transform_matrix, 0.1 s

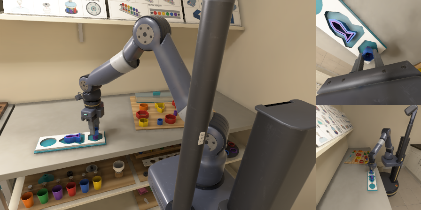R 422 333 57, 1 0 -100, 82 -58 0, 29. Base. Camera -360 388 558, 82 -37 -44, -38 -92 7
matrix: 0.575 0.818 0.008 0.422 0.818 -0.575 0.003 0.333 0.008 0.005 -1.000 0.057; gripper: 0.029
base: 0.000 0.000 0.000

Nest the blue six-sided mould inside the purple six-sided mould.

matrix: 0.575 0.818 0.008 0.421 0.818 -0.575 0.004 0.333 0.008 0.005 -1.000 0.052; gripper: 0.021
